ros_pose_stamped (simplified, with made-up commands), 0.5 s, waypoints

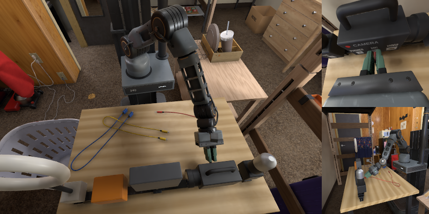R 637 230 83, 84 -4 -55, -4 -100 0, 9. Base. Camera 785 1 667, -59 11 -80, 18 98 0
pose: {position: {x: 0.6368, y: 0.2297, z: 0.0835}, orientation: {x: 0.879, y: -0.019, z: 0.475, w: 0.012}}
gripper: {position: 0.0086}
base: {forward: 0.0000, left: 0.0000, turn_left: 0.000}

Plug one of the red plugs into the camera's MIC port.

pose: {position: {x: 0.6463, y: 0.2281, z: 0.0838}, orientation: {x: 0.877, y: -0.019, z: 0.480, w: 0.011}}
gripper: {position: 0.0000}
base: {forward: -0.0001, left: 0.0000, turn_left: 0.000}
